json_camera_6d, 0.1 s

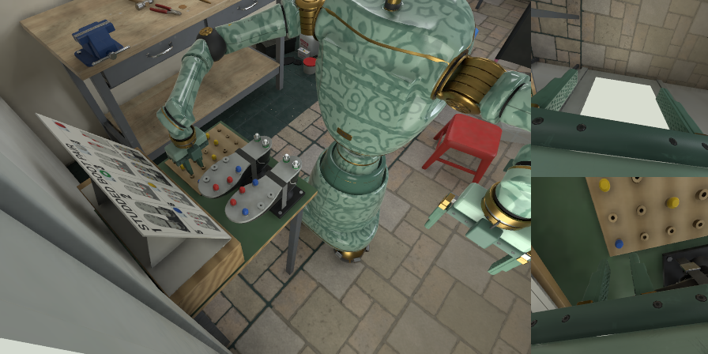R -216 -32 922, 3 57 82, 69 -61 40, 28. L 355 120 545, 2 58 82, 69 58 -43, 110. Base. Camera 830, -2 -58 -82
{"right": {"position": [-0.216, -0.032, 0.922], "rotation": [-0.724, -0.554, 0.411, 0.689, -0.606, 0.397], "gripper": 0.028}, "left": {"position": [0.355, 0.120, 0.545], "rotation": [0.725, -0.573, 0.382, 0.689, 0.583, -0.431], "gripper": 0.110}, "base": [0.000, 0.000, 0.000]}

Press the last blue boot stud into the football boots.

{"right": {"position": [-0.215, -0.011, 0.951], "rotation": [-0.724, -0.554, 0.410, 0.689, -0.602, 0.403], "gripper": 0.028}, "left": {"position": [0.356, 0.120, 0.545], "rotation": [0.725, -0.573, 0.382, 0.688, 0.583, -0.431], "gripper": 0.110}, "base": [0.000, 0.000, 0.000]}
